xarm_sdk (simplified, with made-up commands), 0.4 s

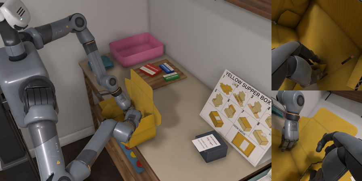R 446 -146 162, 34 35 -87, 60 63 49, 29, tips 18 16 108, 27 78 109, 6 44 75, -13 40 67. L 501 86 35, 31 33 -89, -18 94 29, 9, tips 19 -44 120, 27 -83 129, 6 -56 126, -13 -50 120. Base. Camera 38 -1065 1123, 34 72 -61, 88 -46 -6
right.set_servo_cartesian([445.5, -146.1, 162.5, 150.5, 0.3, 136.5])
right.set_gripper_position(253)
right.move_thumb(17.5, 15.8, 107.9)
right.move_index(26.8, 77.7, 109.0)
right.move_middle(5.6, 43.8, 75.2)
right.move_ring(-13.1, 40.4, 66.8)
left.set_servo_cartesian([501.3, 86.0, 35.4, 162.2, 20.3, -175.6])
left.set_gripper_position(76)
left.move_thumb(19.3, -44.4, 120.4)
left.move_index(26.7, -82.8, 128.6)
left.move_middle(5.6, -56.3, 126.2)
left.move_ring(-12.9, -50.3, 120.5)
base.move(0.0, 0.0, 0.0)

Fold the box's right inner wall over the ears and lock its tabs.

right.set_servo_cartesian([452.5, -230.1, 127.9, 150.5, 0.3, 132.5])
right.set_gripper_position(252)
right.move_thumb(17.2, 15.1, 107.5)
right.move_index(26.8, 78.1, 108.9)
right.move_middle(5.6, 43.9, 75.7)
right.move_ring(-13.1, 40.7, 67.0)
left.set_servo_cartesian([503.5, 94.1, 20.5, 160.0, 20.0, -175.2])
left.set_gripper_position(0)
left.move_thumb(20.8, -61.9, 111.4)
left.move_index(27.4, -93.3, 127.3)
left.move_middle(5.6, -45.3, 122.0)
left.move_ring(-12.7, -46.6, 118.6)
base.move(-0.1, 0.0, 0.0)
